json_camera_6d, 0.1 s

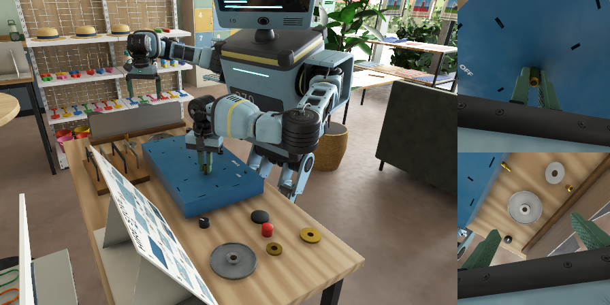R -351 -240 1321, 0 89 45, -99 -7 14, 110. L -77 51 1047, 0 89 45, -96 -13 26, 14. Base. Camera 614, 0 -89 -46
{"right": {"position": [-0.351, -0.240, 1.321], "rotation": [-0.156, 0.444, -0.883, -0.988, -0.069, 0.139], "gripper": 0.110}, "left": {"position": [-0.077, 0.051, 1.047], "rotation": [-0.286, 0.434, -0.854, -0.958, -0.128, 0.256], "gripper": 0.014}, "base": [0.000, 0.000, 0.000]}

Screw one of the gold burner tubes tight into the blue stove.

{"right": {"position": [-0.351, -0.240, 1.321], "rotation": [-0.155, 0.443, -0.883, -0.988, -0.069, 0.139], "gripper": 0.110}, "left": {"position": [-0.077, 0.051, 1.047], "rotation": [-0.610, 0.357, -0.708, -0.793, -0.276, 0.543], "gripper": 0.000}, "base": [0.000, 0.000, 0.000]}
